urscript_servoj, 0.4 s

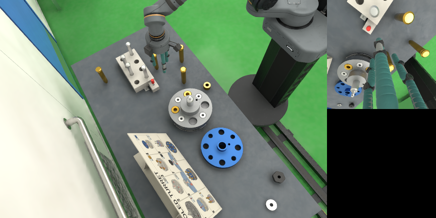R joints 39 -29 48 72 -19 68 -18, 639 -181 180, 2 -1 -100, -18 -98 1, 58. Torso joints 819. Base. Camera 877 462 1122, -12 -42 -90, -86 49 -11
servoj([0.6747, -0.4997, 0.8355, 1.2633, -0.3347, 1.1936, -0.3174])
rq_move(140)
set_torso([0.819])
set_base([0.000, 0.000, 0.0000])

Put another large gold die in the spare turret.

servoj([0.7600, -0.3998, 0.8696, 1.2328, -0.3322, 1.1755, -0.3706])
